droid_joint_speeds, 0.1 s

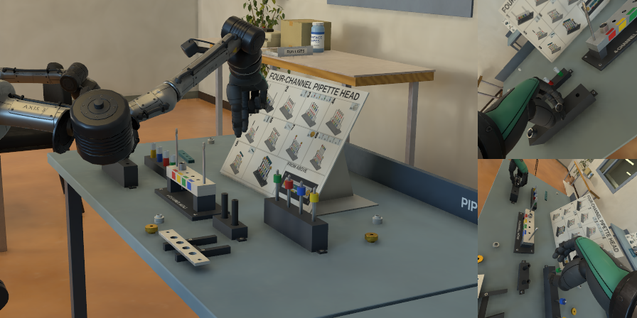R joints 83 41 -49 72 90 -85 -35, 612 -210 220, 1 1 -100, 49 87 1, 33, tips 15 23 124, 24 71 125, 6 71 125, -10 40 66, -22 39 60. L joints 53 74 -51 118 56 -59 37, 509 273 72, 1 0 -100, -99 16 -1, 13, tips 15 -31 125, 24 -59 126, 6 -60 126, -10 -41 62, -21 -40 56. Torso joints 230. Base. Camera -50 -1624 548, 41 88 -24, 91 -42 0

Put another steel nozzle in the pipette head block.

[0.00, 0.01, 0.00, 0.01, 0.00, 0.00, 0.00, 0.66, 0.000, 0.000, 0.000, 0.000, 0.000, 0.000, 0.000, 0.000, 0.000, 0.000, 0.000, 0.000, 0.000, 0.000, 0.000, 0.15, 0.06, 0.13, 0.10, 0.22, -0.22, -0.05, 1.00, 0.000, 0.000, 0.000, 0.000, 0.000, 0.000, 0.000, 0.000, 0.000, 0.000, 0.000, 0.000, 0.000, 0.000, 0.000, 0.000, 0.000, 0.000, 0.00]
